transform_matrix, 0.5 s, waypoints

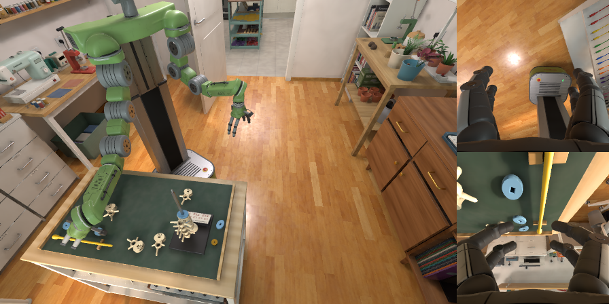R 323 -700 79, -57 -32 -76, 49 -87 0, 57, tips 19 -36 137, 18 36 136, -18 37 137, -18 -37 136. L 469 195 94, 0 0 -100, 0 -100 0, 126, tips 18 74 147, 18 -74 147, -18 -74 147, -18 74 147. Base. Camera 1051 -551 877, -47 51 -72, 77 63 -6
right matrix: 0.662 0.490 -0.568 0.323 0.374 -0.872 -0.316 -0.700 -0.650 -0.003 -0.760 0.079; gripper: 0.057; thumb: 0.019 -0.036 0.137; index: 0.018 0.036 0.136; middle: -0.018 0.037 0.137; ring: -0.018 -0.037 0.136
left matrix: 1.000 -0.001 -0.001 0.469 -0.001 -1.000 0.001 0.195 -0.001 -0.001 -1.000 0.094; gripper: 0.126; thumb: 0.018 0.074 0.147; index: 0.018 -0.074 0.147; middle: -0.018 -0.074 0.147; ring: -0.018 0.074 0.147
base: 0.000 0.000 0.000

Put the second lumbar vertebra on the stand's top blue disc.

right matrix: 0.754 -0.130 -0.644 0.235 -0.095 -0.991 0.089 -0.678 -0.650 -0.006 -0.760 0.070; gripper: 0.056; index: 0.018 0.037 0.136; middle: -0.018 0.036 0.136
left matrix: 1.000 -0.001 -0.001 0.469 -0.001 -1.000 0.000 0.195 -0.001 0.000 -1.000 0.094
